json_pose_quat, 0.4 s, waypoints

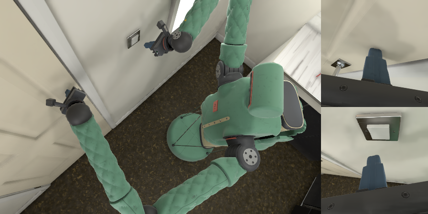R 563 -289 1280, 65 -36 -67, -48 -88 0, 0. L 913 -44 1236, 48 -65 -60, -52 -75 40, 0. Camera 603 256 2010, -13 -30 -95, -99 2 13
{"right": {"position": [0.563, -0.289, 1.280], "rotation": [0.102, 0.884, -0.228, 0.395], "gripper": 0.000}, "left": {"position": [0.913, -0.044, 1.236], "rotation": [0.299, 0.875, -0.183, 0.334], "gripper": 0.000}}

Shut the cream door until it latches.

{"right": {"position": [0.566, -0.292, 1.279], "rotation": [0.101, 0.885, -0.229, 0.393]}, "left": {"position": [0.921, -0.053, 1.236], "rotation": [0.300, 0.875, -0.181, 0.335], "gripper": 0.014}}
